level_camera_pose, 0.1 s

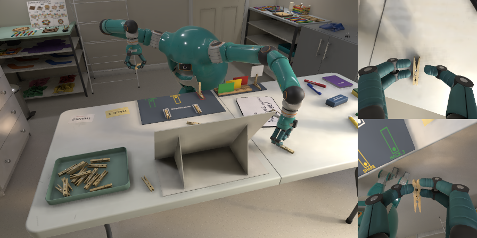R -266 537 1310, -1 100 -1, -99 -1 12, 9, tips 0 -15 129, 12 12 130, -12 11 130. L 426 688 802, 0 100 0, 77 0 64, 24, tips 0 21 129, 12 -20 131, -12 -20 131. Base. Camera 1451, -2 57 82, 100 3 0
R434634578499600499401499512009t500500500i500500500m500500500 L606672450500600500577500564024t500500500i500500500m500500500 B500500500

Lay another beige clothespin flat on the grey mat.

R434634578499600499401499512000t500504498i500496498m500495497 L606672451500600500577500564024i500501500
